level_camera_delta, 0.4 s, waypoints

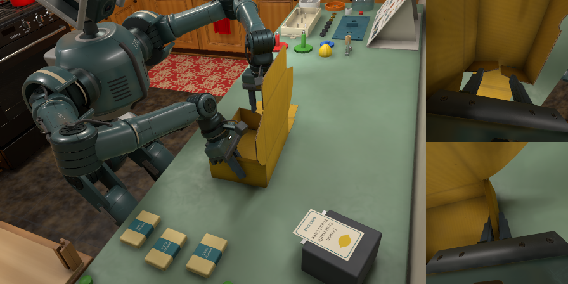R -3 635 694, 39 91 -16, -38 0 -92, 10. L 82 590 908, 1 100 -2, -91 2 41, 57. Base. Camera 675, -8 61 79, 99 12 0

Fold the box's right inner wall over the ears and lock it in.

R500500497498500502498 L499510501501500501501 B500500500
